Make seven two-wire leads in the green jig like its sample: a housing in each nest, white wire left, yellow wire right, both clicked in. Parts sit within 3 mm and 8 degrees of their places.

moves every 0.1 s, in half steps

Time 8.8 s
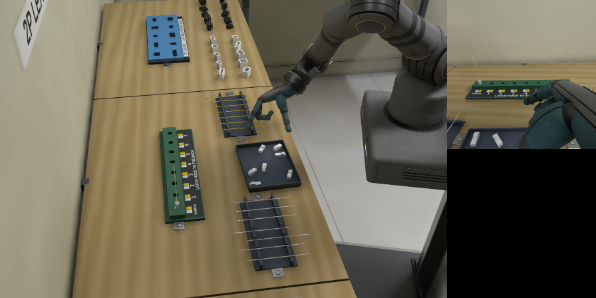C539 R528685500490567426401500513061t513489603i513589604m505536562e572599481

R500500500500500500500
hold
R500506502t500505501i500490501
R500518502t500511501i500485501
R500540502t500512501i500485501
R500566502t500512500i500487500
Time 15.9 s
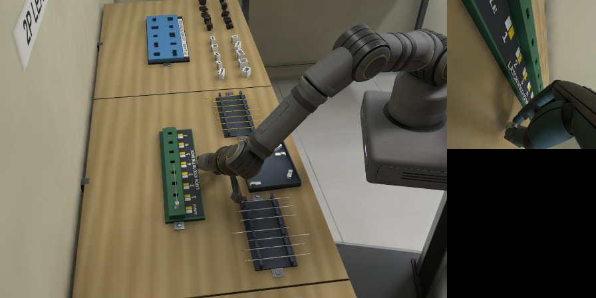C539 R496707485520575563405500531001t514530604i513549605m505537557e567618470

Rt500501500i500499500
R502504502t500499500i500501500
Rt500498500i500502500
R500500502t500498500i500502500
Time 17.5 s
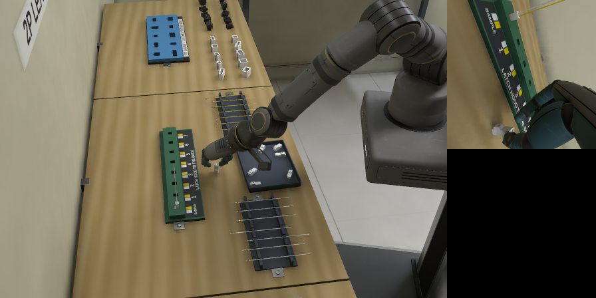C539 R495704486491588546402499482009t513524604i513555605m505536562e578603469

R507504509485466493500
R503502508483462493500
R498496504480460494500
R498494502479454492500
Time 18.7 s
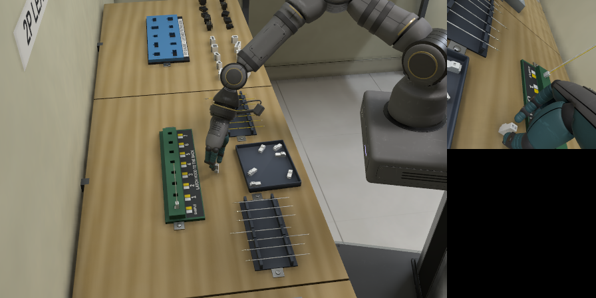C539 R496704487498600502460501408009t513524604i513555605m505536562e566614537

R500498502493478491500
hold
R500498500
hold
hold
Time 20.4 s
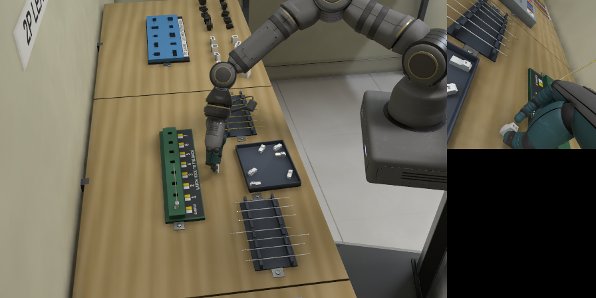C539 R496704487500600500473500404007t513526604i513555605m505536562e564620538

R500500500t500502500i500498500
Rt500500501i500500501m500500501
Rt500501500i500499500
Rt500503499i500496499m500500498
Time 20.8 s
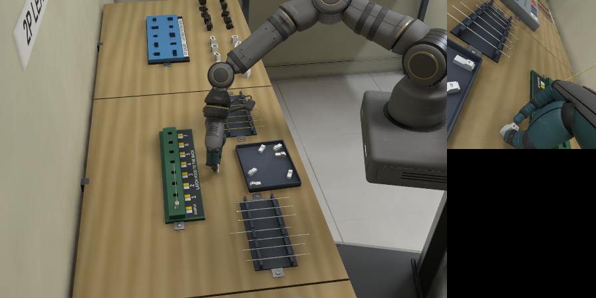C539 R496705487500600500477500403004t513528604i513552605m506537562e563621538

Rt500504500i501495500m500500501
Rm500500501
Rt500503501i500497501
Rt500504500i500495500
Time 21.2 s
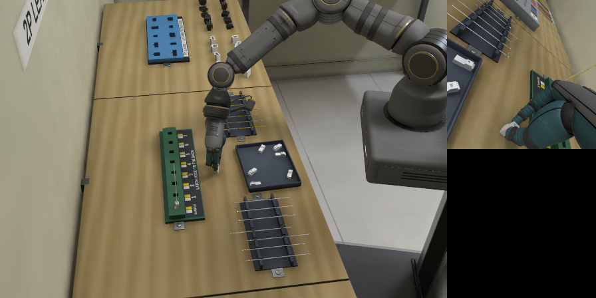C539 R496704487500600500477500403000t513531605i513549606m506537562e563621538

Rt500502499i500497499
Rt500504498i501496498m500500498
Rm500500497
Rt500506499i501494499
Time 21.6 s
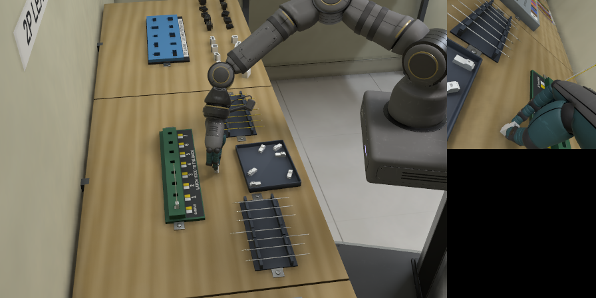C539 R496705487500600500477500403000t513531604i514548605m506537560e563621538

Rm500500497
hold
hold
hold
R500488502t501507497i501493497m500500499
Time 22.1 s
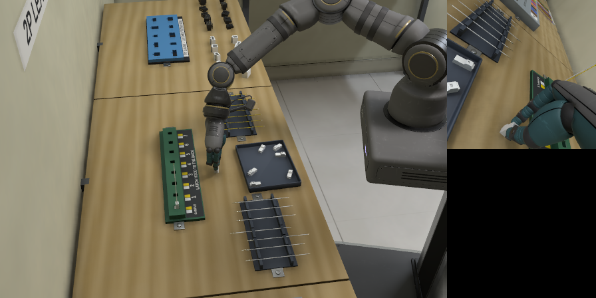C539 R496704487500600500477500403000t512531605i514547606m506537558e563621538

R500474500t501508497i501492497m500500498
R498454498500504502500
R493442491500512500500m500500498
R484452479498530500500
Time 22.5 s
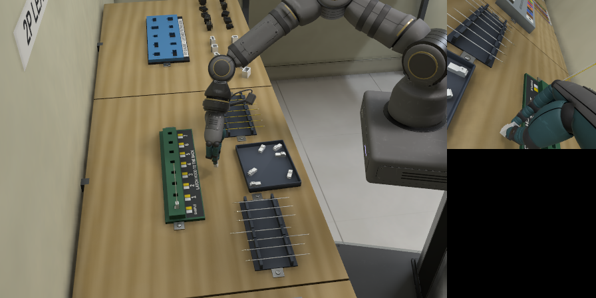C539 R496698487500600500475500403000t513532604i513547606m506537556e565617538

R471470466498548500500
R462490453498566500500
R454500444498578500500
R453504440498584500500
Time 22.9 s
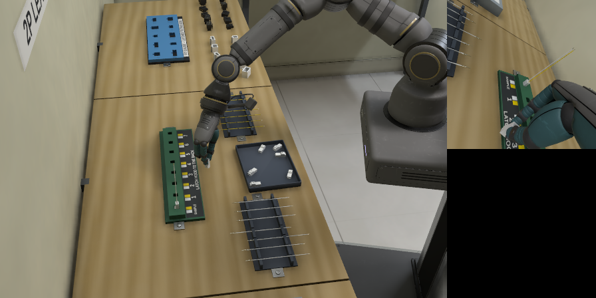C539 R490695480501600499444500417000t513532604i513547606m506537555e564610530

R451506438496586502500
R451506438498586502500
R451504440498586504500
R452502444498582504500
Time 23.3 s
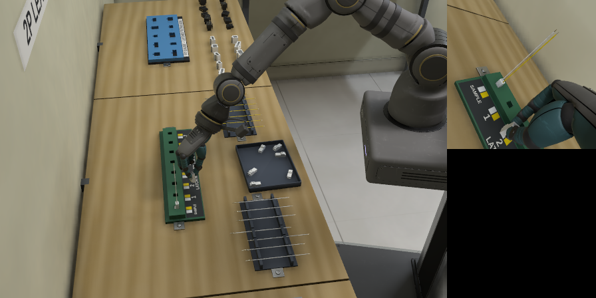C539 R482697469501600498411500455000t513532604i513547606m506537555e562604507

R454500448498574506500
R465502461500554506500
R474502472502536506500
hold
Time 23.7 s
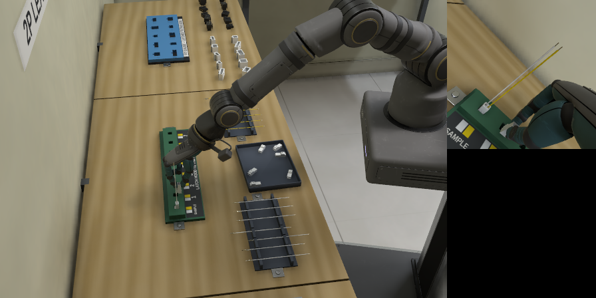C539 R475698462497600497401497489000t513532604i513547606m506537555e565608482

hold
R500502502500502500500
hold
hold
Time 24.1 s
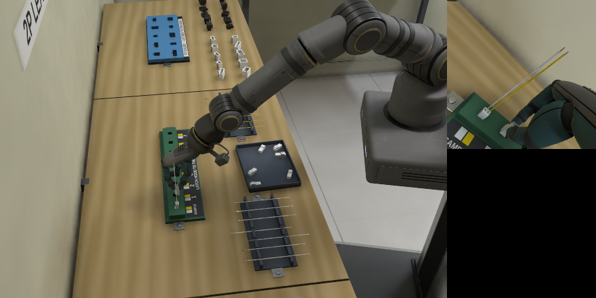C539 R474698461497600497400497493000t513532604i513547606m506537555e566609480

hold
hold
hold
R500498502
R500498504
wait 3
R500500502
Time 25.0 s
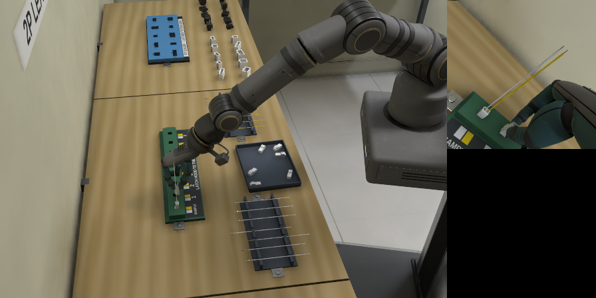C539 R474698461497600497400497493000t513532604i513547606m506537555e566609480

R498502504498498502500
R498504506
R498504506
R498504506
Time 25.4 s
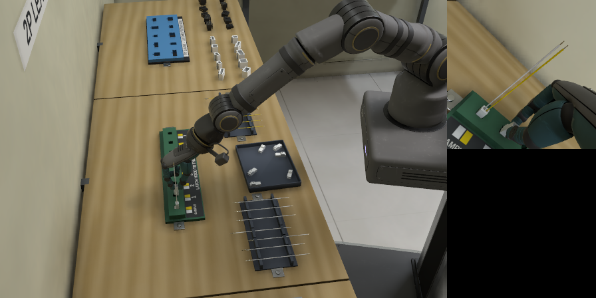C539 R474699462496600497400496492000t513532604i513547606m506537555e565609481

R496504504
R498504502
R500504500
R502504500
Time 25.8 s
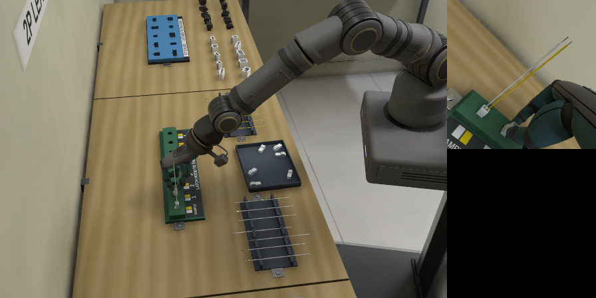C539 R474700462496600497400496492000t513532604i513547606m506537555e565610481

R502506502
hold
hold
hold
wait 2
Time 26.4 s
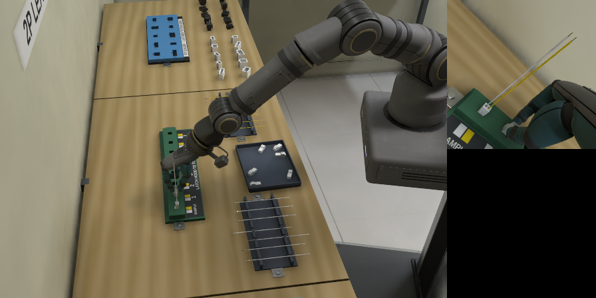C539 R474701462496600497400496492000t513532604i513547606m506537555e564610481

R500502502
R500506502t501505499i501494498
R500508502t500502500i500498500
R500508500t500499500i500501500
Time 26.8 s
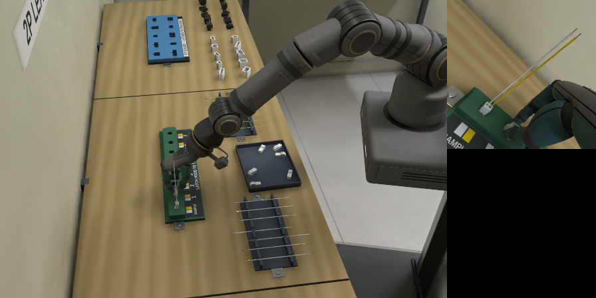C539 R474702462496600497400496492000t512531605i513548606m506537555e564611481

Ri500501500
Rt500498499i500502499
R502500502t500498500i500502500
Rt500494500i499506500m500500501
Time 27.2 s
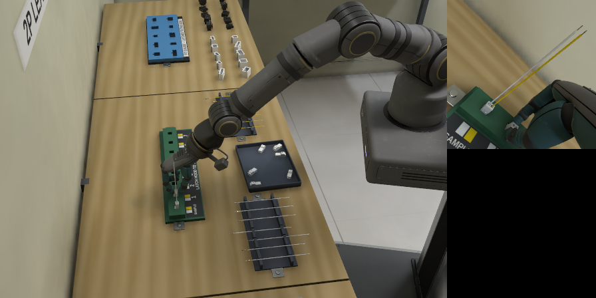C539 R474703462496600497400496492002t512529605i513550606m506537555e564611481

Ri499506500m500500502
R500498502
Ri500502500m500500502
hold
Rm500500502
R500496502
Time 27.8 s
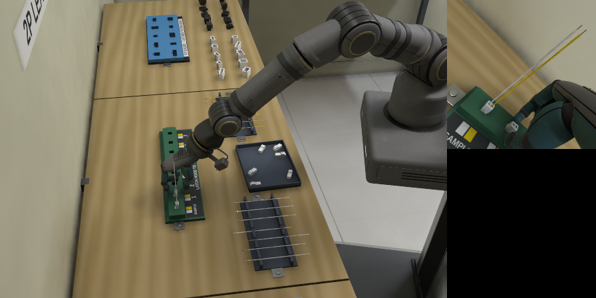C539 R474703462496600497400496492009t512524605i513555606m506537558e564611481

R500480502m500500502
R500458502
R500428502m500500502
R500404502
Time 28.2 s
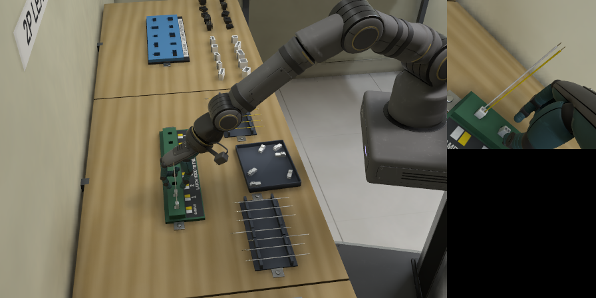C539 R473697462496600496400496492009t512524605i513555606m506537560e566608481

R502390502m499500502
R502390502
R502404502m500500501
R500426502
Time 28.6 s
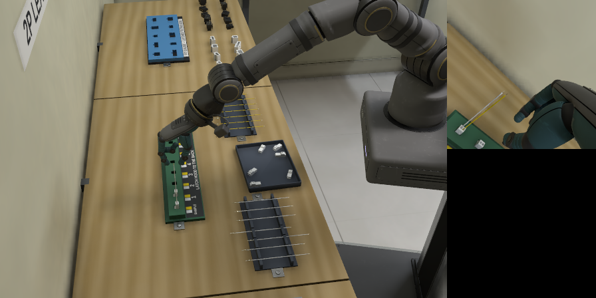C539 R474681462496600497400496492009t512524605i513555606m505537562e571600483

R500456502
hold
R500494502
hold
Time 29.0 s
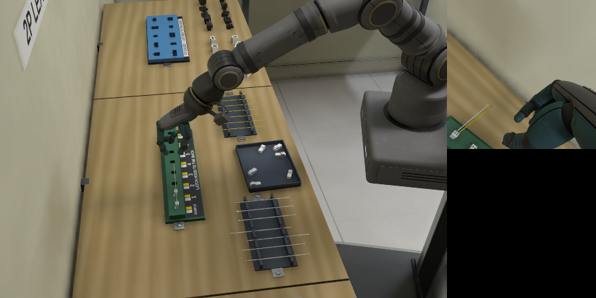C539 R474673462496600497400496492009t512524605i513555606m506537562e572598484

R500498502
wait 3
R506498498502500500500
R516498495506500498500
R533496491510500497500
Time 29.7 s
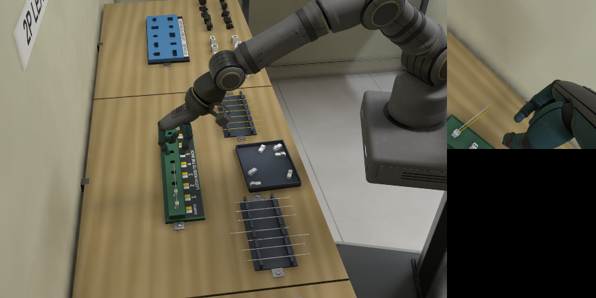C539 R475673461496600499400496492009t512524605i513555606m506537562e573597483

R547492488512502495500
R559488487516502495500
R569480489518504495500
R579476494520508498500
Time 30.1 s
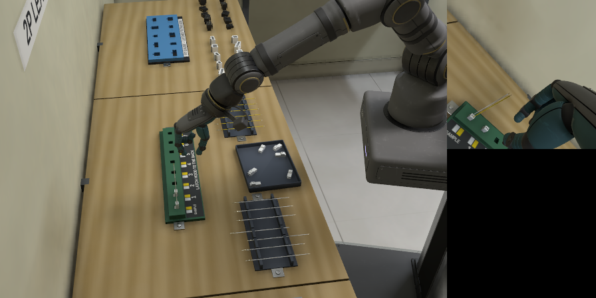C539 R485671459499600508400500493009t512524605i513555606m506537562e580593478

R588468503520512500500
R593464511520514500500
R599462520518516501500
R600466528516520501500
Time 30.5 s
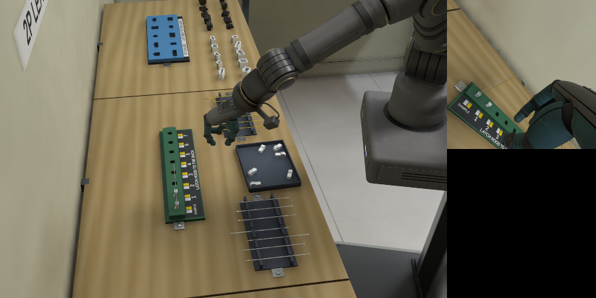C539 R502665461499598519400499501009t512524605i513555606m506537562e595587474

R601472536514522503500
R599480544512522501500
R596490550510520501500
R592502551508520499500
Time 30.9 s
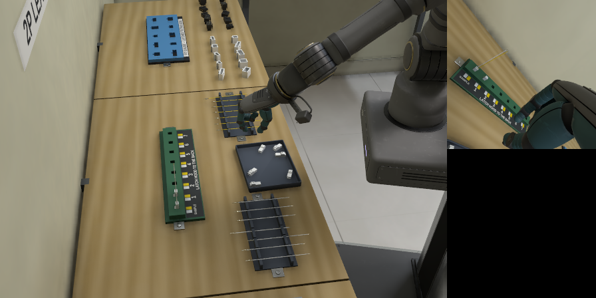C539 R519662468501597525401497513009t512524605i513555606m506537562e609581478

R586512551506518498500
R580522549504516496500e530478553
R573528546504514496500e518480550
R565530541504512494500
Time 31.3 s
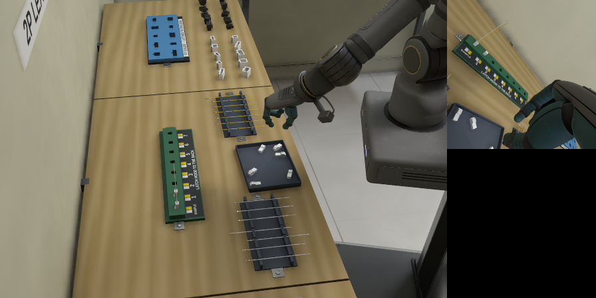C539 R531665475504596527402498521009t512524605i513555606m506537562e616577486

R553530534504508494500
R544526528504506494500
R530520520
R519512514502502498500e499498514
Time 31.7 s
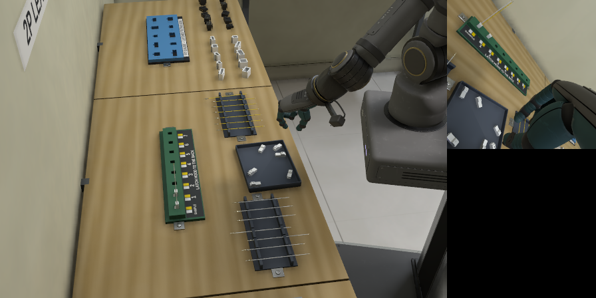C539 R540670480507595529403500525009t512524605i513555606m506537562e617575491

hold
hold
hold
R500500502
R500512502
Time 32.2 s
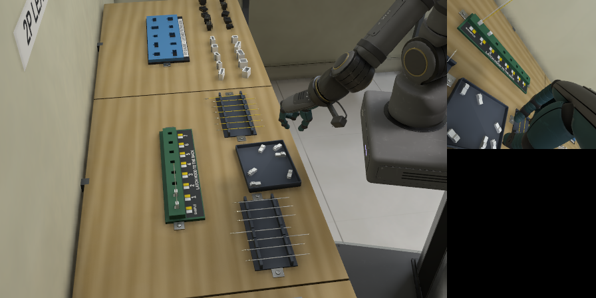C539 R541670481508595530403500526009t512524605i513555606m506537562e616575492

R500530502
R498560500
R496590500
R496610500
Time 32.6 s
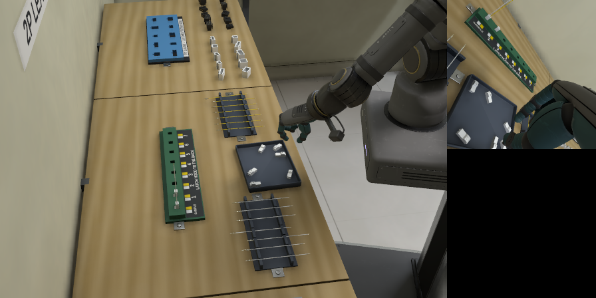C539 R540681480508595530403500526009t512524605i513555606m506537562e617579480

R498614502
R500594504
R502566504
R500536502
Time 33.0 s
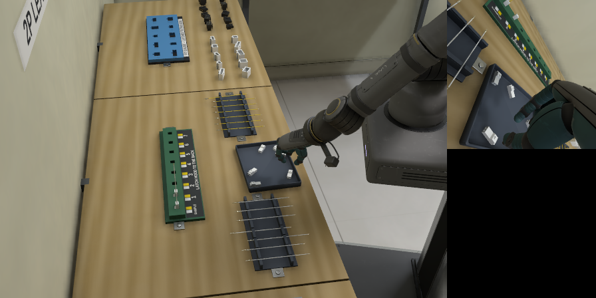C539 R541697480508595530403500526009t512524605i513555606m506537562e613590463

R500514502
hold
hold
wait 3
R499508508504500498500t500506500i500493500
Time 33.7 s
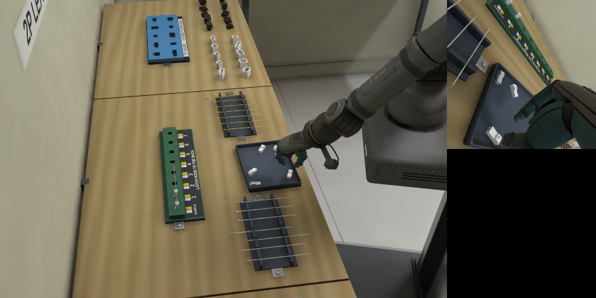C539 R541698481508595530403500526009t512524605i513555606m506537562e613592461

R501516514506500498500
R502528520510500497500i501493500
R502534522510500497500t500505500i501493499
R503532518t500505500i501493499
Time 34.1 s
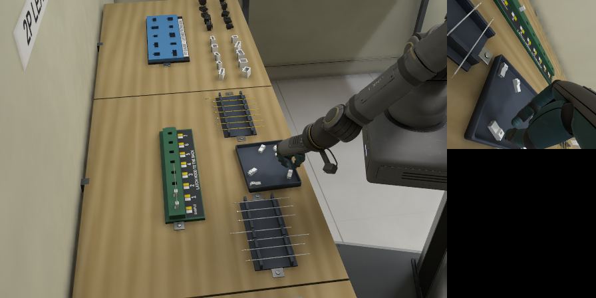C539 R541702483509593535403500526000t512530605i514547606m506537562e612596458

R501526512t500505500
R500516504502500500500t500505500
R498510502t501505498i501495498m500500499
R494504500t501506498i501494498m500500498
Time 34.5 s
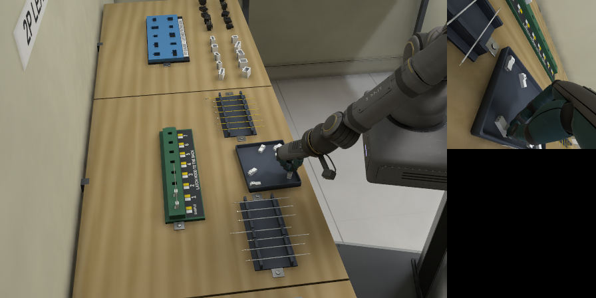C539 R541705484510593537403500526000t512534605i514543605m506537562e611599455

R488500501m500500497
R484500501m500500497
R482498499
R484494497498500500500m500500498
